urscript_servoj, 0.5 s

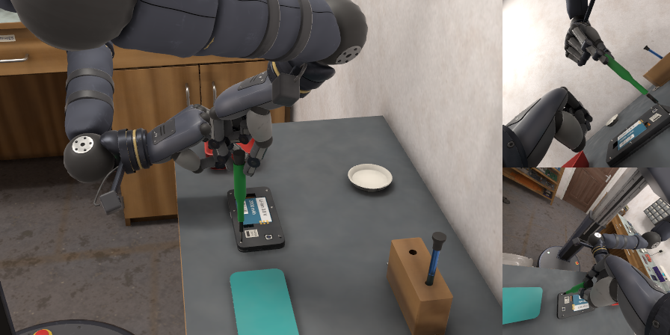R joints 71 33 -97 77 112 -87 -122, 446 -164 1022, 0 3 -100, -95 31 1, 1, tips 15 38 124, 15 62 125, 7 45 63, -10 43 56, -22 42 51. L joints 14 -2 -84 63 -82 -92 103, 434 -48 961, 83 26 -49, -51 2 -86, 0, tips 21 -44 81, 17 -48 124, 6 -44 74, -10 -40 66, -23 -38 60. Torso joints 921. Base. Camera 509 -868 1489, -6 83 -56, 100 7 -1
servoj([1.2439, 0.5759, -1.6994, 1.3508, 1.9578, -1.5181, -2.1314]) # right
rq_move(253) # right
set_thumb([0.015, 0.038, 0.124]) # right
set_index([0.015, 0.062, 0.125]) # right
set_middle([0.007, 0.045, 0.063]) # right
set_ring([-0.010, 0.043, 0.056]) # right
set_little([-0.022, 0.042, 0.051]) # right
servoj([0.2492, -0.0420, -1.4670, 1.1071, -1.4271, -1.6066, 1.8035]) # left
rq_move(255) # left
set_thumb([0.021, -0.044, 0.081]) # left
set_index([0.017, -0.048, 0.124]) # left
set_middle([0.006, -0.044, 0.074]) # left
set_ring([-0.010, -0.040, 0.066]) # left
set_little([-0.023, -0.038, 0.060]) # left
set_torso([0.921])
set_base([0.000, 0.000, 0.0000])

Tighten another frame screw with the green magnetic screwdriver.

servoj([1.2494, 0.5823, -1.6955, 1.3688, 1.9571, -1.5206, -2.1168]) # right
rq_move(255) # right
set_thumb([0.020, 0.059, 0.115]) # right
set_index([0.019, 0.041, 0.117]) # right
set_ring([-0.010, 0.042, 0.056]) # right
set_little([-0.021, 0.041, 0.051]) # right
servoj([0.2490, -0.0416, -1.4673, 1.1082, -1.4275, -1.6070, 1.8026]) # left
set_index([0.017, -0.048, 0.125]) # left
set_middle([0.006, -0.044, 0.075]) # left
set_base([0.000, 0.000, -0.0002])
